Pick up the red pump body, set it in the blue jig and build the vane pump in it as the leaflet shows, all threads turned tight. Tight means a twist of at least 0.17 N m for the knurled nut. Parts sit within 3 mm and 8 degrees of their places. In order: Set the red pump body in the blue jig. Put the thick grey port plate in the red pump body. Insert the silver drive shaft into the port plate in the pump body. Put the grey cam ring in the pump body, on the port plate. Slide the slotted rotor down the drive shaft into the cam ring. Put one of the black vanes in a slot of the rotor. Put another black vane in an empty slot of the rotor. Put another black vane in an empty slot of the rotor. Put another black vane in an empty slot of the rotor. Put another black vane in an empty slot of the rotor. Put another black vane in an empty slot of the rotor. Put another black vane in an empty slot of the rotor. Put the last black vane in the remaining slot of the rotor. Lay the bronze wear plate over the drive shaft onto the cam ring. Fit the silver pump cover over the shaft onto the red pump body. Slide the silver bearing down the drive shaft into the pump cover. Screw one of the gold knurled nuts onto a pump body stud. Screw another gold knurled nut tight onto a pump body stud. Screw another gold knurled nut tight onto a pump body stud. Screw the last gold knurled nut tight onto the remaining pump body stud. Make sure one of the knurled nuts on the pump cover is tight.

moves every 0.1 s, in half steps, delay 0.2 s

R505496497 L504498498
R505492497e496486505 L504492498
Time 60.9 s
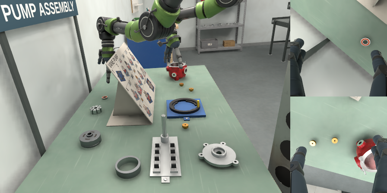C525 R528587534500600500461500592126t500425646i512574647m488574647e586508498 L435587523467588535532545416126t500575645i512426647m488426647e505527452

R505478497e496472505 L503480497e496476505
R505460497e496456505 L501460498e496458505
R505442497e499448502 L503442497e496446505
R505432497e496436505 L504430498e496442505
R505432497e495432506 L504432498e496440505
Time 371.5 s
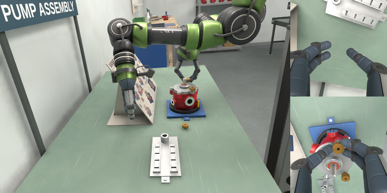C525 R536590477501600500596499470014t500481644i512512645m488512646e620532527 L478584399500600500513500401030t500524645i512477647m488477646e562528416

R502498501500644500500
R503496503500602500500t500506498i500497499m500496499
R503496503502516501500t500501500i500499500m500499500
R502498501503432500500t500498500i500501500m500501500
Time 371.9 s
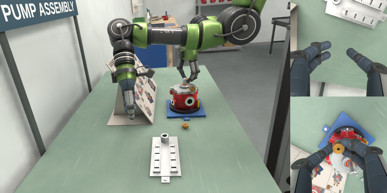C525 R536590477499600499544499410014t500482644i512513646m488513646e611532519 L478584399500600500513500401030t500524645i512477647m488477646e562528416

R502498501503382500500t500497500i500502500m500502500
R503498503500364500500t500497500i500503500m500503500
R503498503499358502500
R502498501500360503500t500503501i500501501
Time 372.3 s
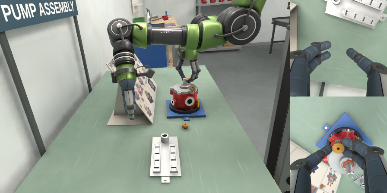C525 R537590477501600500583499444020t500478645i512516646m488515646e617532523 L478584399500600500513500401030t500524645i512477647m488477646e562528416

R500498500499364504500t500503501i500501501
R498498499499388504500t500499500
R498498499497460503500t500503498i500496498m500497499
R500496500497538503500t500508496i500493497m500493498
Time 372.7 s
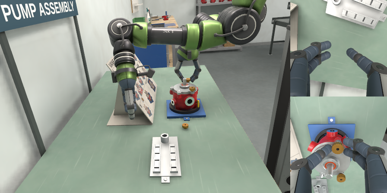C525 R537590478501600501598499518021t500479646i512517647m488516646e625532529 L478584399500600500513500401030t500524645i512477647m488477646e562528416

R503498500499598502500t500512496i500490497m500490497
R502498501499626502500
R502498501500638503500
R502498501502642501500
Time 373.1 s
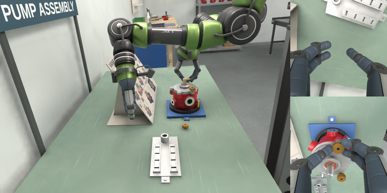C525 R536590477501600499596499473014t500481644i512512645m488513645e622532527 L478584399500600500513500401030t500524645i512477647m488477646e562528416

R502498501502644501500
R502498501502638501500t500508497i500495498m500494498
R503498503502570501500t500503499i500498499m500498499
R502498501501480498500t500499500i500501500m500501500
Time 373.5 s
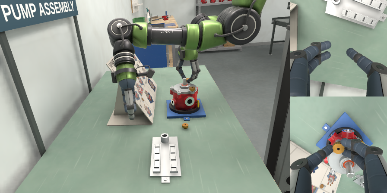C525 R536590477500600499555499416014t500482644i512513645m488513645e612532519 L478584399500600500513500401030t500524645i512477647m488477646e562528416

R502498501501406498500t500498500i500502500m500502500
R502498501500370500500t500497500i500503500m500503500
R503498503500360503500
R502498501500358503500t500497501i500500501m500500501
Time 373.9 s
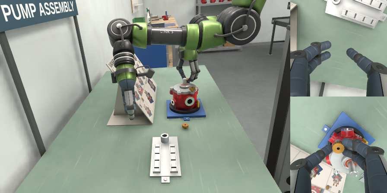C525 R536590477501600500576499435019t500479644i512516646m488515646e615532522 L478584399500600500513500401030t500524645i512477647m488477646e562528416

R502498501500362503500t500502500i500499500m500499500
R500498500499368504500t500499501i500500501m500500501
R498496499498394506500t500503501i500499501m500500501
R498496499496436505500t500502500i500498500m500498500
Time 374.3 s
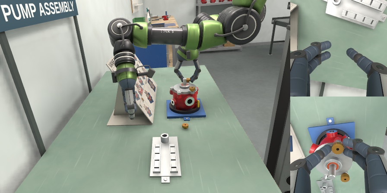C525 R537590478502600501600498509021t500478645i512516646m488516646e624532529 L478584399500600500513500401030t500524645i512477647m488477646e562528416

R498496499497472503500t500508498i500493498m500493498
Rt500512495i500489496m500489496
Ri500489496
Ri500489496m500491497
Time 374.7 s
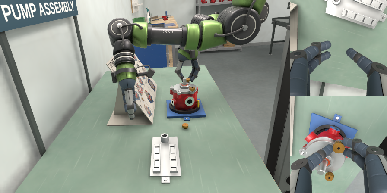C525 R536590477500600500593500536015t500482644i512514647m488513646e626532529 L478584399500600500513500401030t500524645i512477647m488477646e562528416

R502498501500506500500t500509497m500491497
R503498500500538500500
R503498500500576500500
R502498501500610500500
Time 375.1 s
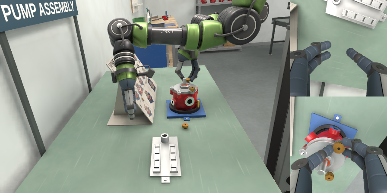C525 R536590477500600500595500531014t500482644i512513646m488513646e626532529 L478584399500600500513500401030t500524645i512477647m488477646e562528416

R502498501500630500500
R502498501500640503500
R502498501502642501500
R503498503502642501500
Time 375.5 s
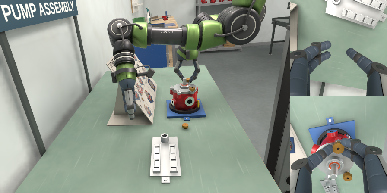C525 R536590477501600499594499465013t500482644i512513646m488512646e620532526 L478584399500600500513500401030t500524645i512477647m488477646e562528416

R503498503500640500500i500493497m500493497
R503498503502578501500t500504499i500497499m500497499
R503498503503488500500t500499500i500501500m500501500
R503498503503412500500t500498500i500501500m500501500
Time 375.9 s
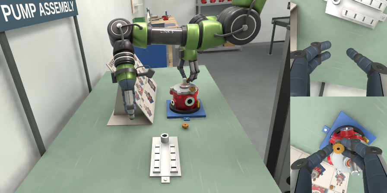C525 R536590477499600499545499410014t500482644i512513646m488513646e611532518 L478584399500600500513500401030t500524645i512477647m488477646e562528416

R503498503500374500500t500497500i500502500m500503500
R503498503500362500500t500497500i500503500m500504500
R502498501499358502500t500498501i500501500m500501500
R500498500500360503500t500503500i500496499m500496499
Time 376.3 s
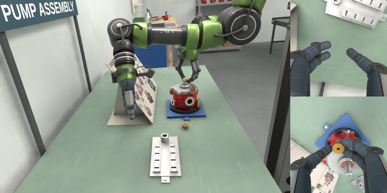C525 R537590478501600500586499449020t500478644i512516647m488516646e617532524 L478584399500600500513500401030t500524645i512477647m488477646e562528416

R498498499499366504500t500508498i500492498m500492498
R498496499498408506500t500500501i500499500m500501500
R500496500496486505500t500503499i500499499m500499499
R500496500497558503500t500507497i500495498m500496498
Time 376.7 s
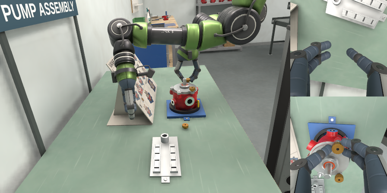C525 R537590477501600501598499521016t500480645i512513646m488513646e625532529 L478584399500600500513500401030t500524645i512477647m488477646e562528416

R500498500499608502500t500505498i500497499m500497499
R500498500500630500500t500505498i500497499m500497499
R502498501502640501500t500506498m500496499
R502498501502642501500t500507498i500496499m500495499
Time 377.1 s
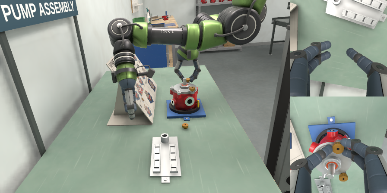C525 R537590478501600499597499476015t500480644i512513646m488513645e621532527 L478584399500600500513500401030t500524645i512477647m488477646e562528416

R502498501502642501500t500508497i500495498m500494498
R502498501502622501500t500506498i500496498m500495498
R502498501502542501500t500501500i500499500m500499500
R502498501502456501500t500499500i500501500m500501500
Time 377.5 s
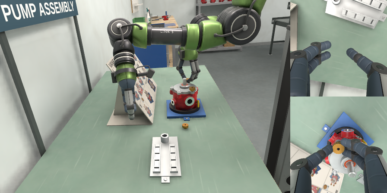C525 R536590477499600499545500411015t500481644i512513645m488513645e611532519 L478584399500600500513500401030t500524645i512477647m488477646e562528416

R502498501500392500500t500497500i500502500m500502500
R503498503500366500500t500497500i500502500m500503500
R503498503502360501500
R502498501500360503500t500502501i500502501m500500501
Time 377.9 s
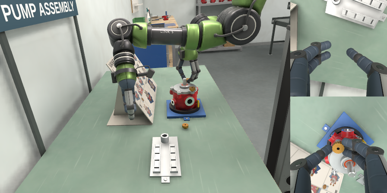C525 R537590477501600499580499440020t500478644i512515646m488515646e616532523 L478584399500600500513500401030t500524645i512477647m488477646e562528416

R500498500500364503500
R498498499499374504500
R498496499499438504500t500502499i500497499m500499499
R500498500497516503500t500506498i500493498m500495498
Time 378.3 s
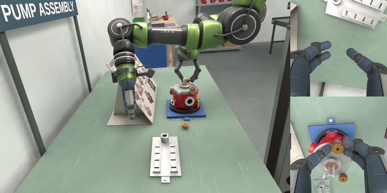C525 R537590477502600501599498514020t500479645i512517647m488515647e624532529 L478584399500600500513500401030t500524645i512477647m488477646e562528416

R502498501499584502500t500512495i500489496m500490496
R502498501499620502500t500511496m500491497
R502498501499636502500i500493498m500493498
R502498501500642503500
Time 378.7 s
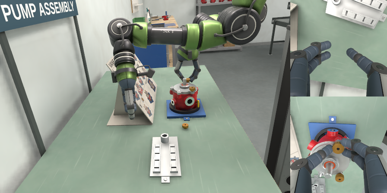C525 R537590477501600500598499478014t500481644i512512645m488513645e622532528 L478584399500600500513500401030t500524645i512477647m488477646e562528416

R502498501502642501500
R502498501502642501500
Rt500505499i500496499m500496499
R502498501502506501500t500499500i500499500m500499500
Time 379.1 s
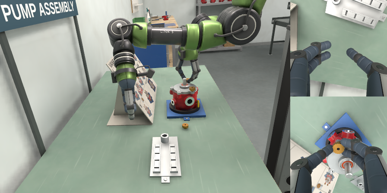C525 R536590477500600499559499419014t500482644i512512646m488513646e613532520 L478584399500600500513500401030t500524645i512477647m488477646e562528416

R502498501501424498500t500498500i500501500m500501500
R503498503500378500500t500497500i500503500m500503500
R503498503500362500500t500498500m500504500
R503498503500358503500
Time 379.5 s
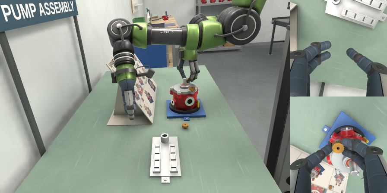C525 R536590477501600500572499431019t500479644i512515646m488514646e614532522 L478584399500600500513500401030t500524645i512477647m488477646e562528416

R500498500500360503500t500503501i500500501m500501501
R500498500499366504500t500503501m500501501
R498496499499396504500t500499500i500499500
R500498500499470504500t500503498i500496498m500496498
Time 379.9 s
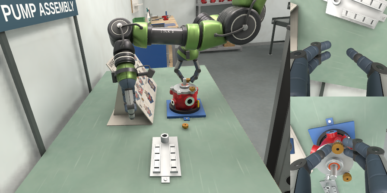C525 R537590477502600501600498503020t500479646i512516647m488517647e623532528 L478584399500600500513500401030t500524645i512477647m488477646e562528416

R500498500497546503500t500508497i500493497m500492497
R502498501499602502500t500512496i500489497m500489497
R502498501499628502500t500509497i500493498m500493498
R502498501499638502500t500509497
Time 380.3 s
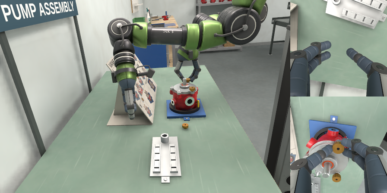C525 R537590477501600500600499499014t500481644i512512646m488513645e623532528 L478584399500600500513500401030t500524645i512477647m488477646e562528416

R502498501500642503500t500511497i500493498m500494498
R502498501502642501500
R502498501503632500500t500508497i500494498
R502498501501560498500t500503499i500497499m500498499
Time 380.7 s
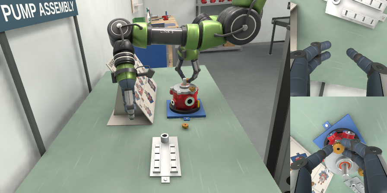C525 R536590477500600499569499427014t500482644i512512646m488513646e614532522 L478584399500600500513500401030t500524645i512477647m488477646e562528416

R502498501501472498500t500499500i500500499m500501500
R502498501500402500500t500497500i500502500m500502500
R502498501502370501500t500496500i500502500m500503500
R503498503500360503500i500502500
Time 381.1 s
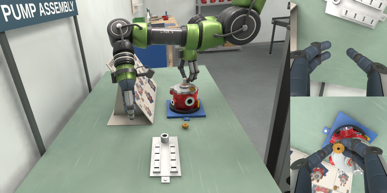C525 R536590477501600500563499423017t500480645i512515646m488514646e613532520 L478584399500600500513500401030t500524645i512477647m488477646e562528416

R502498501500358503500t500501501i500501500m500500501
R500498500499362502500
R500498500497368503500t500503501
R498496499498422506500t500501500i500498500m500499500
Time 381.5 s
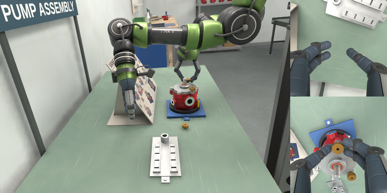C525 R537590478502600501600498492020t500478645i512516646m488516647e622532528 L478584399500600500513500401030t500524645i512477647m488477646e562528416

R500498500498502506500t500506497i500495498m500495498
R503498500499574502500t500512496i500490497m500491497
R503500500499616502500t500512496i500490497m500490497
R502498501500634500500
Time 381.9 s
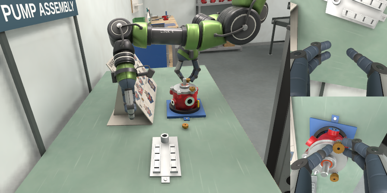C525 R537590477500600500600500509015t500481644i512513645m488513646e624532529 L478584399500600500513500401030t500524645i512477647m488477646e562528416

R502498501500640503500i500493498m500493497
R502498501502642501500
R502498501502644501500
R502498501500610500500t500507498i500496499m500495499
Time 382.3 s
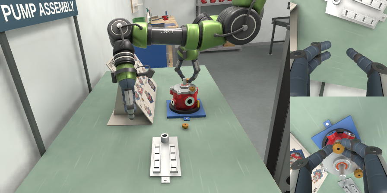C525 R536590477500600499577499437014t500482644i512512646m488512646e616532523 L478584399500600500513500401030t500524645i512477647m488477646e562528416

R502498501501524498500t500501500i500499500m500499500
R502498501501440498500t500499500i500501500m500501500
R502498501502384501500t500497500i500502500m500502500
R503498503502364501500t500497500i500503500m500504500
